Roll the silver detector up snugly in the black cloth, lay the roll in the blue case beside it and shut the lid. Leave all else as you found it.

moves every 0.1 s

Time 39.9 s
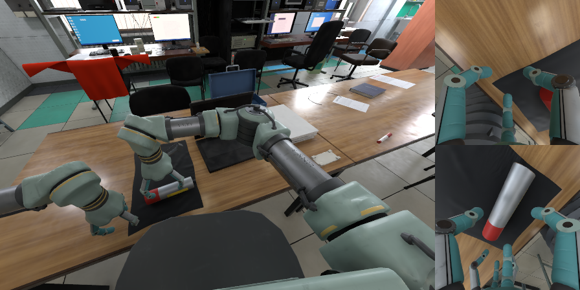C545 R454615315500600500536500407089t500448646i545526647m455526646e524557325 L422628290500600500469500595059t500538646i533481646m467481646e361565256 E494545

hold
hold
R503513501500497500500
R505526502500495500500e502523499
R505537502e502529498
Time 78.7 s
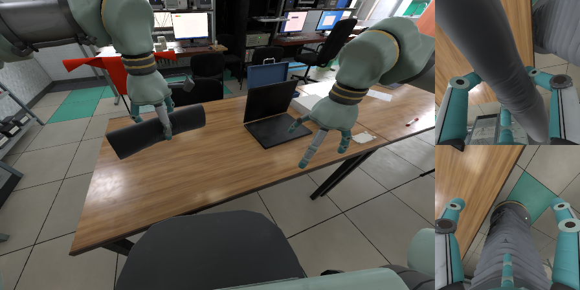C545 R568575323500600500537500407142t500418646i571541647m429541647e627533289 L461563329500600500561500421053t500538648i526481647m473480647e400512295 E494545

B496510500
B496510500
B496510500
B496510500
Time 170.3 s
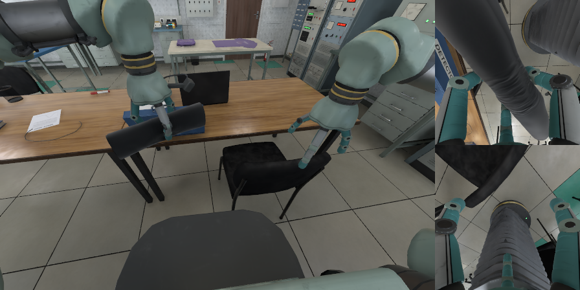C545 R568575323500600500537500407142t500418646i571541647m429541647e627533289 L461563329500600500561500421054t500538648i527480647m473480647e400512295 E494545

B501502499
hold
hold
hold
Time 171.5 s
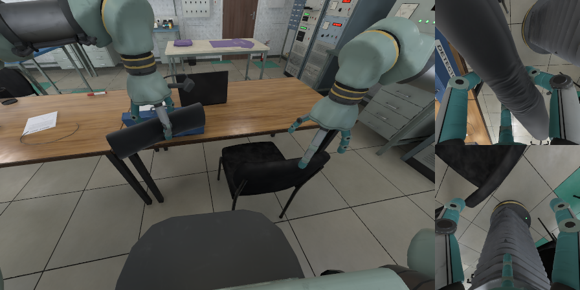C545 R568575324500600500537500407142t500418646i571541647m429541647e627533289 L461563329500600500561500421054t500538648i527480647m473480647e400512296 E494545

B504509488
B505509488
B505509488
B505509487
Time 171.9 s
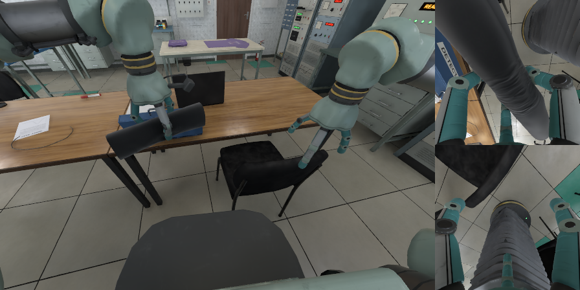C545 R569575324500600500537500407142t500418646i571541647m429541647e627533290 L461563329500600500561500421054t500538648i527480647m473480647e400512295 E494545

B505510487
B505510487
B505509488
B504508489
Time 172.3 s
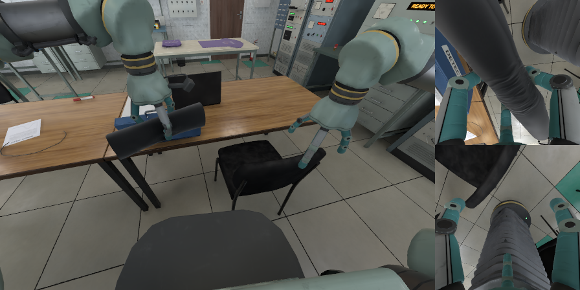C545 R569575324500600500537500407142t500418646i571541647m429541647e628533289 L461563329500600500561500421054t500538648i527480647m473480647e401512295 E494545

B504507490
B503506491
B503505493
B502504495
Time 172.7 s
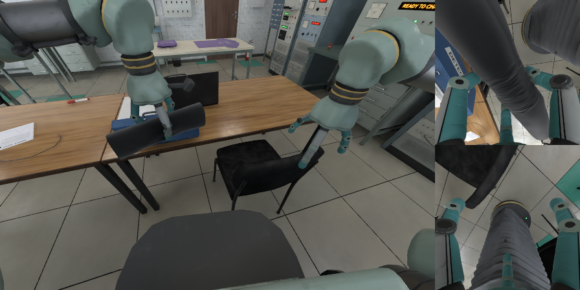C545 R569575323500600500537500407142t500418646i571541647m429541647e627533289 L461563329500600500561500421054t500538648i527480647m473480647e400512295 E494545

hold
B500501498
B500501499
B501502497
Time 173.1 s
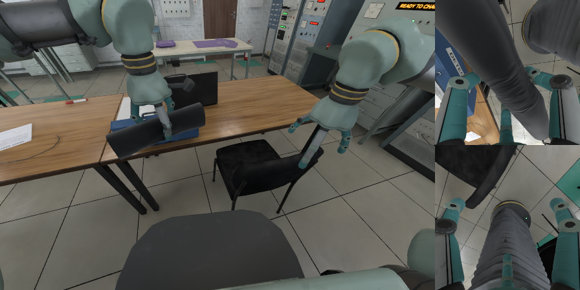C545 R569575323500600500537500407142t500418646i571541647m429541647e627533289 L461563329500600500561500421054t500538648i527480647m473480647e400512295 E494545

B502504496
B503505493
B503506492
B504507490
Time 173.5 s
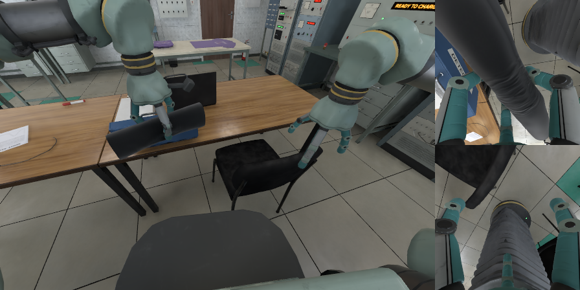C545 R568575324500600500537500407142t500418646i571541647m429541647e627533290 L461563329500600500561500421054t500538648i527480647m473480647e400512295 E494545

B504509489
B505509488
B505509487
B505509487
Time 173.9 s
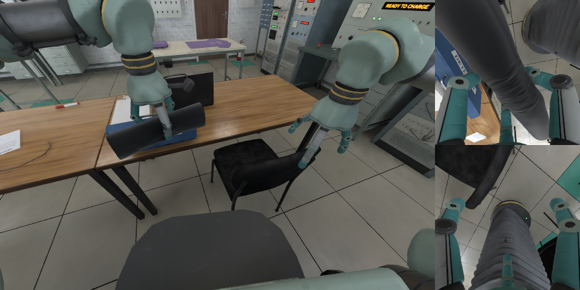C545 R569575324500600500537500407142t500418646i571541647m429541647e628533290 L461563329500600500561500421054t500538648i527480647m473480647e400512295 E494545

B505510487
B505510488
B505509488
B504508489
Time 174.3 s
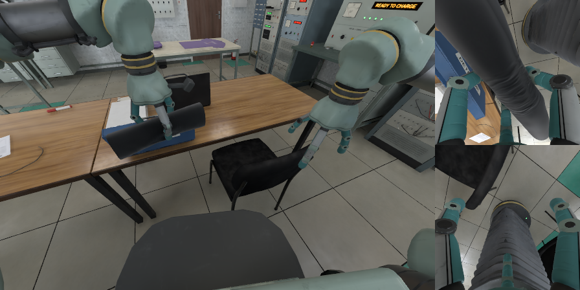C545 R569575324500600500537500407142t500418646i571541647m429541647e627533289 L461563329500600500561500421054t500538648i527480647m473480647e400512296 E494545

B504507490
B503506491
B503505493
B502504495
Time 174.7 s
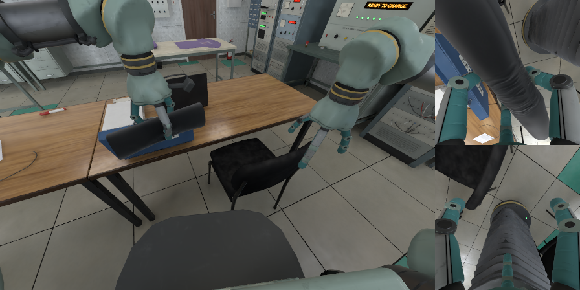C545 R569575323500600500537500407142t500418646i571541647m429541647e627533289 L461563329500600500561500421054t500538648i527480647m473480647e400512295 E494545

hold
B500501499
B500501498
B501503496
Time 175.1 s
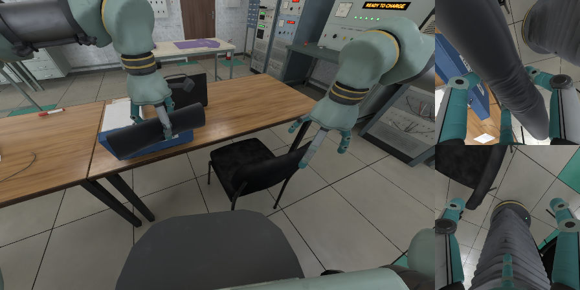C545 R569575323500600500537500407142t500418646i571541647m429541647e627533289 L461563329500600500561500421054t500538648i527480647m473480647e400512295 E494545

B502504495
B503505493
B503506492
B504508490
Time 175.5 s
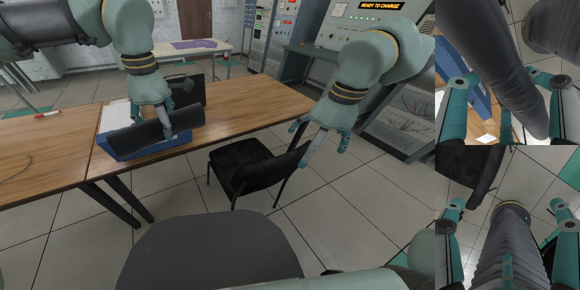C545 R568575324500600500537500407142t500418646i571541647m429541647e627533290 L461563329500600500561500421054t500538648i527480647m473480647e400512295 E494545

B505509489
B505509487
B505509487
B505510487
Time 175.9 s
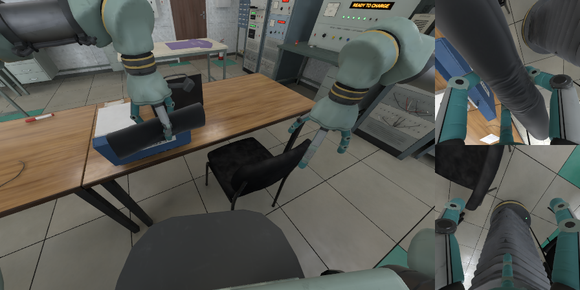C545 R569575324500600500537500407142t500418646i571541647m429541647e627533289 L461563329500600500561500421054t500538648i527480647m473480647e400512295 E494545

B505510487
B505509488
B504508489
B504508489
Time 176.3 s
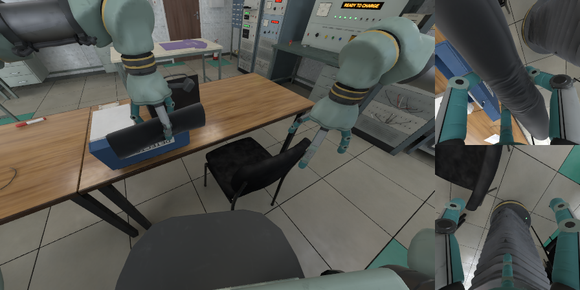C545 R569575324500600500537500407142t500418646i571541647m429541647e627533289 L461563329500600500561500421054t500538648i527480647m473480647e400512296 E494545

B503507490
B503506492
B502504494
B502503496
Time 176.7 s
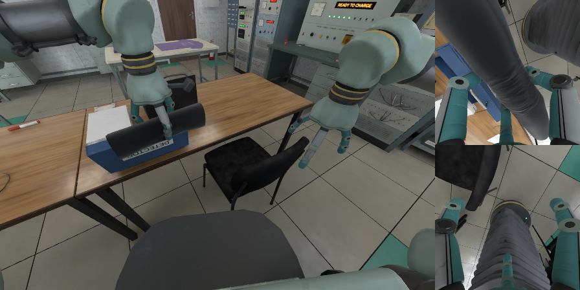C545 R569575324500600500537500407142t500418646i571541647m429541647e627533289 L461563329500600500561500421054t500538648i527480647m473480647e400512295 E494545

hold
B501502498
B501503496
B503505493
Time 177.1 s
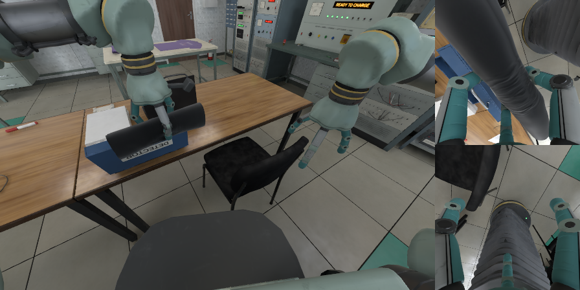C545 R568575324500600500537500407142t500418646i571541647m429541647e627533289 L461563329500600500561500421054t500538648i527480647m473480647e400512295 E494545

B504507491
B504508489
B504508490
B503506492
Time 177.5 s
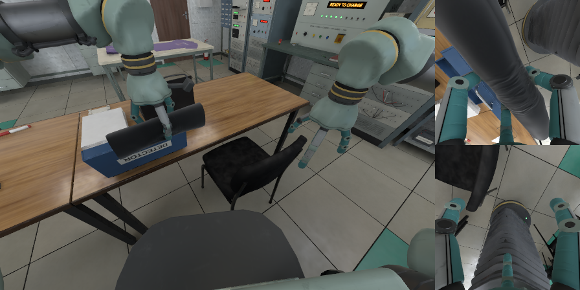C545 R568575324500600500537500407142t500418646i571541647m429541647e627533289 L461563329500600500561500421054t500538648i527480647m473480647e400512295 E494545

hold
B501501499
hold
B502503500
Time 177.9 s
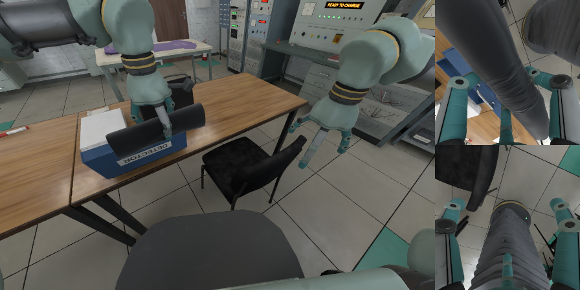C545 R569575324500600500537500407142t500418646i571541647m429541647e627533290 L461562329500600500561500421054t500539648i527480647m473480647e400512295 E494545

B503504500
B505506500
B505506500
B506507500
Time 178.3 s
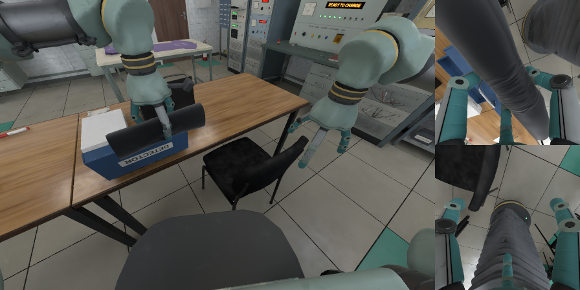C545 R568575324500600500537500407142t500418646i571541647m429541647e627533290 L461563330500600500561500421054t500538648i527480647m473480647e400512295 E494545

B506508500
B507508500
B507508500
B507508500
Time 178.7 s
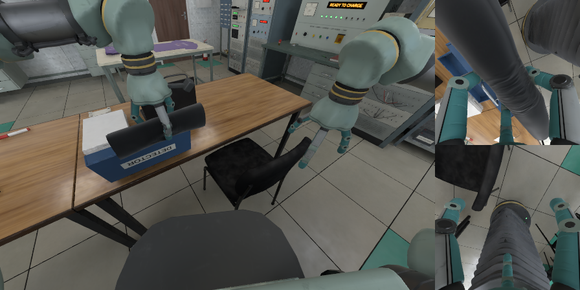C545 R569575324500600500537500407142t500418646i571541647m429541647e627533290 L461563329500600500561500421054t500539648i527480647m473480647e400512295 E494545

B507508500
B506508500
B506507500
B505506500
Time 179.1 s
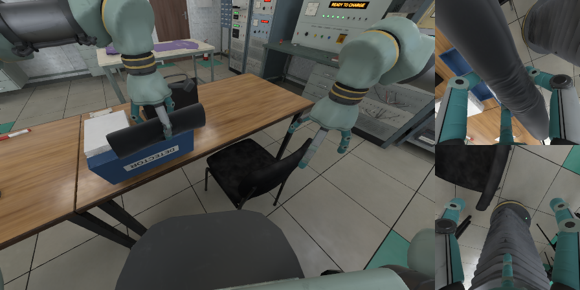C545 R569575323500600500537500407142t500418646i571541647m429541647e627533289 L461563329500600500561500421054t500538648i527480647m473480647e400512295 E494545

B504505500
B503504500
hold
hold
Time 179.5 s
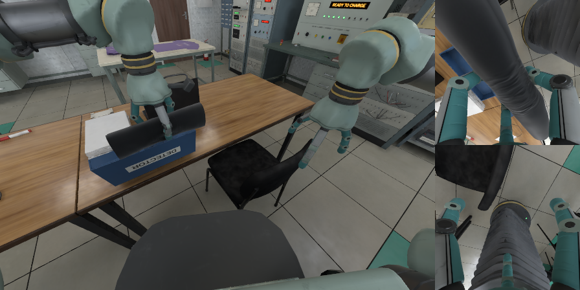C545 R569575323500600500537500407142t500418646i571541647m429541647e628533289 L461563329500600500561500421054t500538648i527480647m473480647e401512295 E494545

B501501500
B502502500
B502503500
B503504500
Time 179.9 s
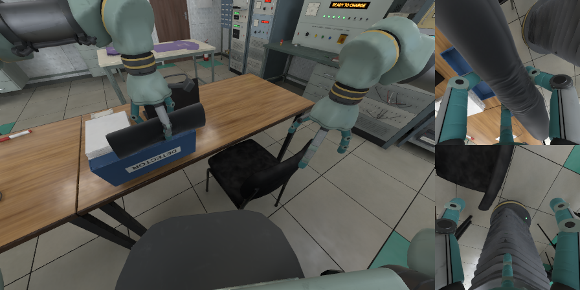C545 R568575324500600500537500407142t500418646i571541647m429541647e627533290 L461563329500600500561500421054t500539648i527480647m473480647e400512295 E494545

B504506500
B506507500
B506507500
B507507500
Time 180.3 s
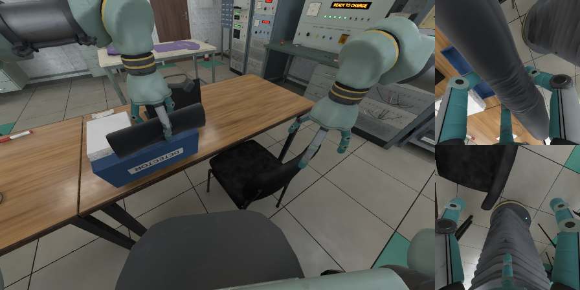C545 R568575324500600500537500407142t500418646i571541647m429541647e627533290 L461563330500600500561500421054t500539648i527480647m473480647e400512295 E494545

B507508500
B507509500
B507508500
B506508500
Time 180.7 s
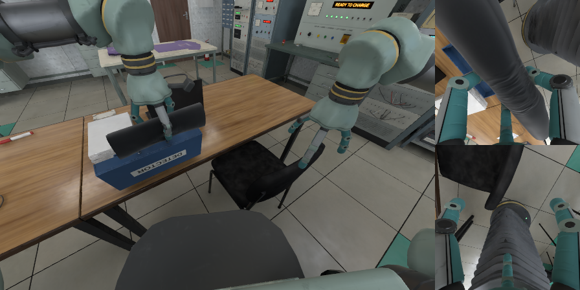C545 R568575324500600500537500407142t500418646i571541647m429541647e627533290 L461563329500600500561500421054t500539648i527480647m473480647e400512295 E494545

B506507500
B505507500
B505506500
B504505500
